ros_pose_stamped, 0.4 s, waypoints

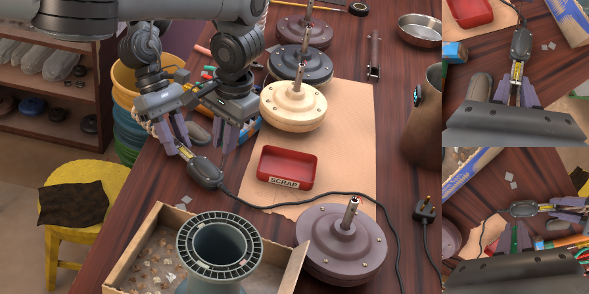R 534 48 106, 0 0 -100, -86 50 0, 13. L 431 103 21, 52 -37 -77, -58 -81 0, 25. Camera 642 -720 782, -11 74 -66, 97 23 9
right_pose: {position: {x: 0.5340, y: 0.0483, z: 0.1064}, orientation: {x: 0.499, y: -0.867, z: -0.002, w: 0.001}}
right_gripper: {position: 0.0125}
left_pose: {position: {x: 0.4315, y: 0.1031, z: 0.0215}, orientation: {x: 0.896, y: -0.286, z: 0.324, w: 0.105}}
left_gripper: {position: 0.0251}

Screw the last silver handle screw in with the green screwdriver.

right_pose: {position: {x: 0.5341, y: 0.0473, z: 0.1024}, orientation: {x: 0.227, y: -0.974, z: -0.002, w: 0.000}}
right_gripper: {position: 0.0003}
left_pose: {position: {x: 0.4313, y: 0.1030, z: 0.0214}, orientation: {x: 0.895, y: -0.287, z: 0.325, w: 0.105}}
left_gripper: {position: 0.0000}
